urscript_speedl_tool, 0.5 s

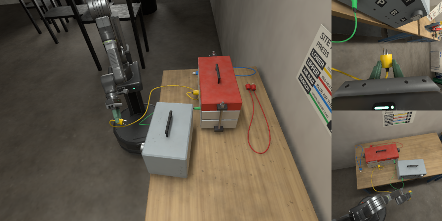R -347 811 697, 18 68 -71, -7 -71 -70, 30. Base. Camera 1800, -8 73 68, 99 10 0

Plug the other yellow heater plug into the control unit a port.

speedl(in_tool([0.004, 0.083, 0.198, -0.52, 0.01, -0.10]), a=5)
rq_move(255)
set_base([0.000, 0.000, 0.000])
